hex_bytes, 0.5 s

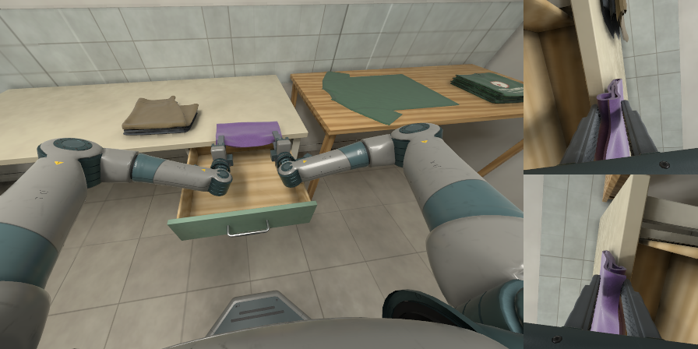R 60 474 644, -14 14 98, 3 99 -14, 33. L -172 474 610, -14 14 98, -2 -99 14, 33. Base. Head -8 48. Camera 1305, 0 75 67, 100 0 0

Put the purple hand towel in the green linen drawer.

8007F47947FA7FB816C487F180D7A080181C7FCC96800800800800800
